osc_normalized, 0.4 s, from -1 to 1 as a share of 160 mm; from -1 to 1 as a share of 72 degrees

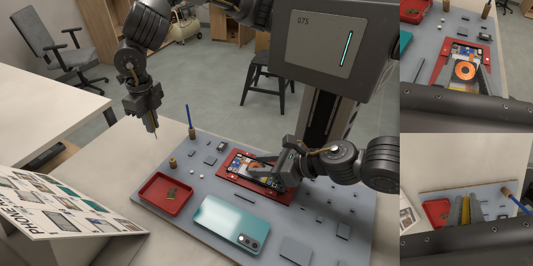R 636 -206 139, 0 0 -100, -94 -35 0, 14. L 487 61 53, 23 -83 -50, -96 -27 0, 43. Camera 849 308 552, -45 -61 -65, -74 66 -10

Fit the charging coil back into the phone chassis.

[0.000, 0.000, 0.000, 0.000, 0.000, 0.000, 1.00, -0.002, -0.001, -0.032, 0.000, 0.000, 0.007, 0.46]
